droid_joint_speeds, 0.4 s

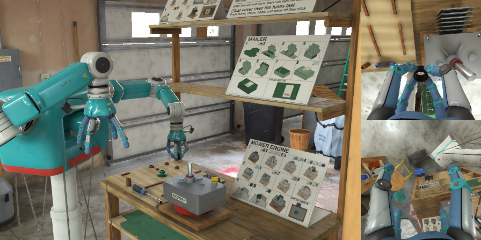R joints 71 73 -36 111 106 -115 -32, 388 -326 480, 0 1 -100, 0 100 1, 126, tips 0 -73 123, 72 0 123, 0 72 123, -72 0 123. L joints 58 78 -69 121 83 -76 -114, 374 339 234, 0 0 -100, 98 17 0, 22, tips 0 18 122, 18 0 122, 0 -17 122, -17 0 123. Torso joints 676. Base. Camera 906 -1186 751, -31 93 -21, 95 32 -2

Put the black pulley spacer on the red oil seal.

[0.00, 0.00, 0.00, 0.01, 0.00, 0.00, 0.01, 0.00, 0.000, 0.000, 0.000, 0.000, 0.000, 0.000, 0.000, 0.000, 0.000, 0.000, 0.000, 0.000, 0.36, -0.62, 0.05, -0.60, 0.11, -0.33, 0.17, 0.95, 0.000, 0.000, 0.000, 0.000, 0.000, 0.000, 0.000, 0.000, 0.000, 0.000, 0.000, 0.000, 0.001, 0.000, 0.000, 0.000]
